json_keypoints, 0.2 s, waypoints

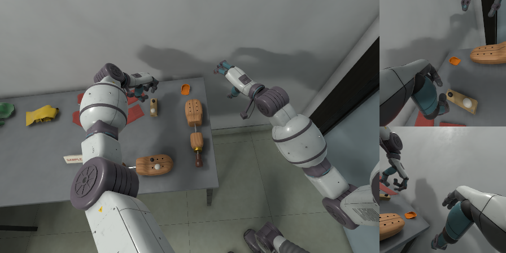R 651 -349 150, 63 -10 -77, 76 -11 64, 100, tips 21 -3 153, 30 118 155, 6 118 154. L 904 -98 68, 0 -2 -100, -20 98 -2, 11, tips 24 -36 133, 26 -81 135, 8 -55 93. Base. Camera 282 110 813, 41 -27 -87, -67 -74 -8
{"right": {"points": [575.7, -337.2, 242.7, 605.2, -342.3, 111.9, 697.0, -356.0, 188.4], "thumb": [21.0, -2.7, 153.4], "index": [29.9, 117.8, 154.6], "middle": [6.0, 118.3, 154.2]}, "left": {"points": [904.6, -95.2, 188.2, 901.2, -82.4, 67.9, 907.4, -113.2, 68.6], "thumb": [24.3, -36.0, 133.1], "index": [26.2, -81.0, 135.1], "middle": [8.3, -54.6, 92.5]}, "base": [0.0, 0.0, 0.000]}

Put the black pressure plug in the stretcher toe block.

{"right": {"points": [574.0, -337.6, 241.5, 604.5, -343.2, 110.9, 695.3, -359.3, 188.3], "thumb": [21.1, -3.1, 153.4], "index": [29.9, 118.0, 154.6], "middle": [6.1, 117.5, 155.1]}, "left": {"points": [907.3, -99.4, 186.3, 904.3, -84.8, 66.2, 910.6, -115.5, 66.4], "thumb": [24.4, -35.8, 133.2], "index": [26.3, -81.1, 135.2], "middle": [8.3, -54.6, 92.6]}, "base": [0.1, 0.1, 0.000]}
